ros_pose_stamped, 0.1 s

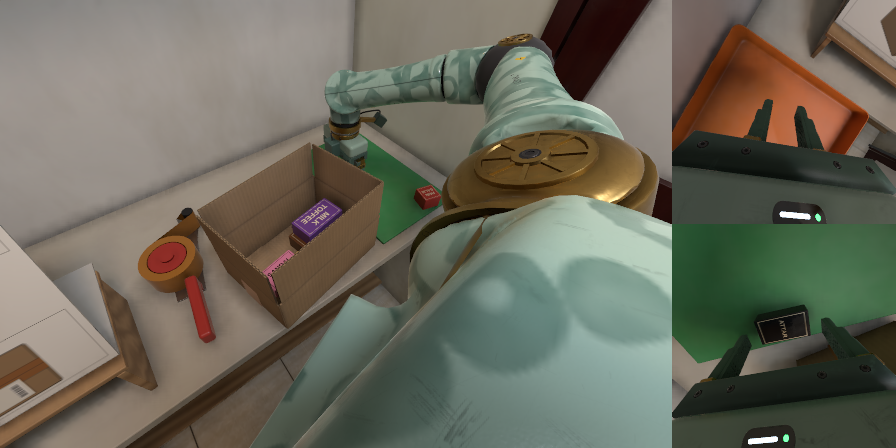R 396 -554 58, -1 -1 -100, -92 40 1, 99. L 390 459 184, 43 -1 -90, 0 -100 1, 32. Base. Head -57 50. Camera 108 -65 548, 34 -54 -77, -84 -54 0
right_pose: {position: {x: 0.3962, y: -0.5542, z: 0.0577}, orientation: {x: 0.549, y: -0.836, z: -0.001, w: 0.008}}
right_gripper: {position: 0.0988}
left_pose: {position: {x: 0.3898, y: 0.4589, z: 0.1835}, orientation: {x: 0.976, y: 0.000, z: 0.218, w: 0.003}}
left_gripper: {position: 0.0319}
base: {forward: 0.0000, left: 0.0000, turn_left: 0.000}
head: {pan: -1.001, tilt: 0.879}

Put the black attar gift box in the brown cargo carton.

right_pose: {position: {x: 0.3982, y: -0.5531, z: 0.0332}, orientation: {x: 0.551, y: -0.835, z: 0.000, w: 0.008}}
left_pose: {position: {x: 0.3897, y: 0.4591, z: 0.1835}, orientation: {x: 0.976, y: 0.000, z: 0.218, w: 0.003}}
base: {forward: 0.0000, left: -0.0001, turn_left: 0.000}
head: {pan: -0.999, tilt: 0.879}
